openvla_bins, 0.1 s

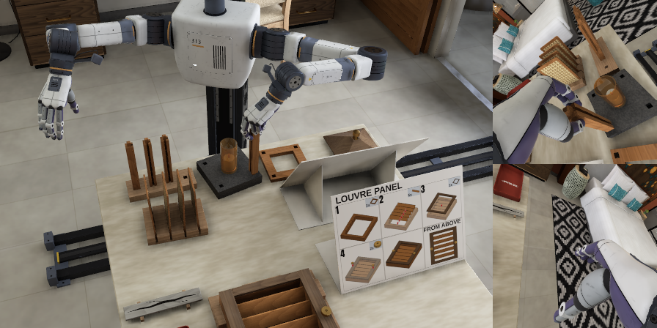R -507 -118 1547, -1 72 69, -21 67 -71, 96, tips 15 -12 123, 21 106 124, 4 106 125, -13 107 122, -28 104 102. L 27 -99 1756, -2 73 69, 88 -32 36, 18, tips 15 -31 124, 23 -65 125, 6 -65 125, -10 -43 56, -22 -42 51. Base. Camera 2125, 2 -72 -69

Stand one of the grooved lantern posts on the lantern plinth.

128 128 128 128 128 128 255 128 128 128 128 128 128 128 128 128 128 128 128 128 128 128 128 129 129 128 128 128 10 128 128 128 128 128 128 128 128 128 128 128 128 128 128 128 128 128 128
